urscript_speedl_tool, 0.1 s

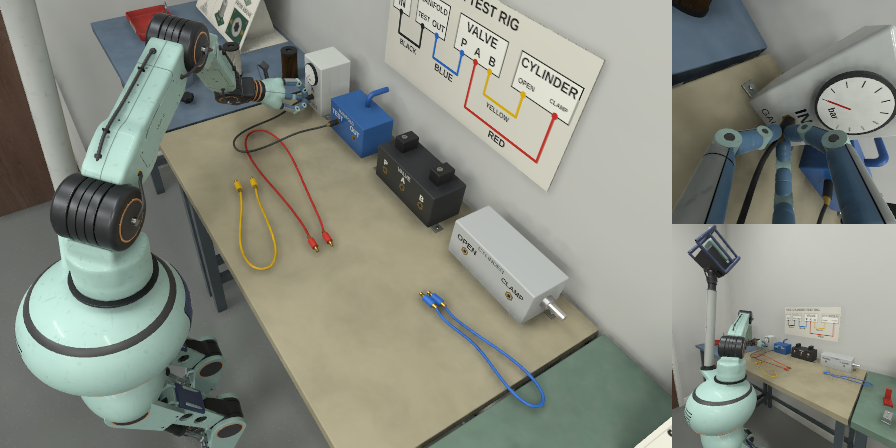R -77 873 1333, 78 42 47, 63 -44 -64, 6, tips 0 -12 144, 8 4 143, -10 5 144. Base. Camera 924, 2 73 68, 100 -2 0

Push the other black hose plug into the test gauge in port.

speedl(in_tool([0.007, 0.001, 0.008, 0.00, 0.00, 0.00]), a=5)
rq_move(255)
set_thumb([0.000, 0.000, 0.000])
set_index([0.000, 0.000, 0.000])
set_middle([0.000, 0.000, 0.000])
set_base([0.000, 0.000, 0.00])
